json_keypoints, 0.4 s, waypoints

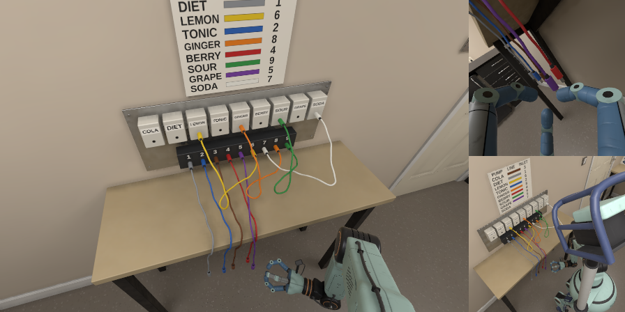R 316 -21 556, 58 82 -1, 35 -25 -90, 30, tips 0 -23 133, 20 12 132, -19 12 132. Base. Camera 52 187 1515, 69 -20 -69, -28 -96 0
{"arm": {"points": [246.8, -119.2, 556.4, 307.2, -14.8, 578.1, 324.4, -27.3, 533.2], "thumb": [0.0, -22.9, 132.5], "index": [20.1, 11.8, 132.2], "middle": [-19.2, 11.5, 132.3]}, "base": [0.0, 0.0, 0.000]}

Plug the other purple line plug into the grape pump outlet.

{"arm": {"points": [278.4, -77.8, 576.3, 338.2, 26.9, 598.5, 356.1, 14.2, 553.3], "thumb": [0.0, -23.3, 132.1], "index": [20.1, 11.8, 132.3], "middle": [-19.3, 11.7, 132.4]}}
